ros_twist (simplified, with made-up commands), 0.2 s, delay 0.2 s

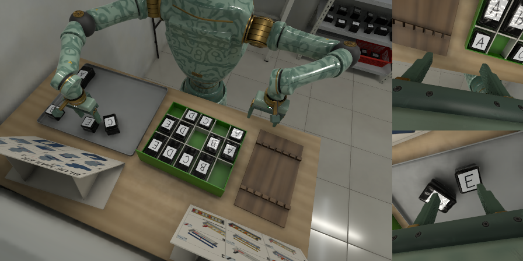R 629 -289 99, 1 0 -100, 4 -100 0, 70. L 415 360 180, 0 0 -100, 0 -100 0, 89. Base. Camera 937 265 880, -47 -15 -87, -37 93 4

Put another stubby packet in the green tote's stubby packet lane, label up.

right_twist: {linear: {x: 0.002, y: -0.021, z: 0.001}, angular: {x: 0.00, y: 0.00, z: 0.00}}
right_gripper: {position: 0.070}
left_twist: {linear: {x: 0.000, y: 0.000, z: 0.000}, angular: {x: 0.00, y: 0.00, z: 0.00}}
left_gripper: {position: 0.089}
cmd_vel: {linear: {x: 0.000, y: 0.000}, angular: {z: 0.00}}
